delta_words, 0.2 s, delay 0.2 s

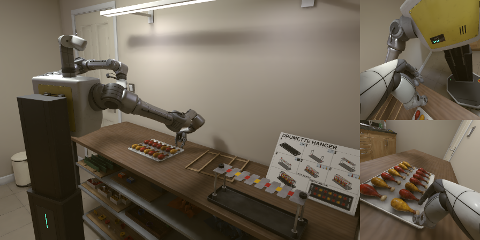R 6 641 1600, -21 95 -24, -77 -1 64, 17, tips 15 27 134, 16 74 136, 7 47 81, -11 43 71. L -372 303 1455, 0 100 0, -27 0 96, 35, tips 14 -25 134, 25 -77 136, 7 -76 135, -11 -44 71. Base. Camera 691, 0 27 96, 100 -2 0

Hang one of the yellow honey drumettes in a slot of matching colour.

R right 1 down 15 away 3 cw 1 tipright 1 close 1t500500500i500498500m500500500r500500499 L right 0 tipaway 0t500500500r500500499
